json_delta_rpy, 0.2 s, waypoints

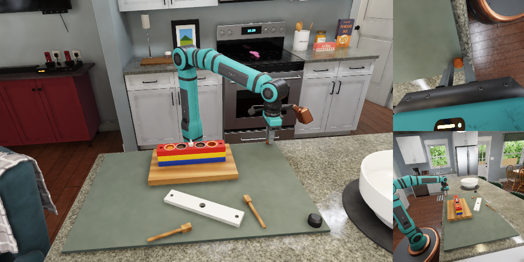R 354 431 33, 0 0 -100, -95 -31 0, 23. Base. Camera 1345 391 610, -84 -25 -48, -25 97 -5

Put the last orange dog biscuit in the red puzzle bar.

{"arm": {"position": {"x": 1.2, "y": -1.8, "z": 12.6}, "rotation": {"roll": 0.1, "pitch": -0.2, "yaw": -0.5}, "grip": 0.20}, "base": {"forward": -0.1, "left": -0.1, "turn_left": 0.0}}
